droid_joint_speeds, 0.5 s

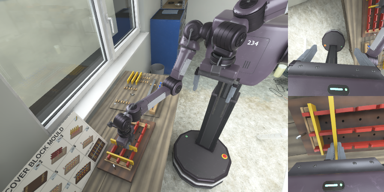R joints 26 5 11 66 -8 -92 72, 578 -320 99, 0 0 -100, -97 -25 0, 8. L joints 159 4 -126 110 -34 55 -157, 376 -24 479, 0 0 -100, 0 -100 0, 110. Torso joints 854. Base. Camera 854 46 854, -58 -47 -66, -60 80 -5

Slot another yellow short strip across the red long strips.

[0.02, 0.02, -0.04, -0.13, 0.01, 0.08, -0.01, 1.00, 0.00, 0.00, 0.00, 0.00, 0.00, 0.00, 0.00, 0.00, 0.000, 0.000, 0.000, 0.000]
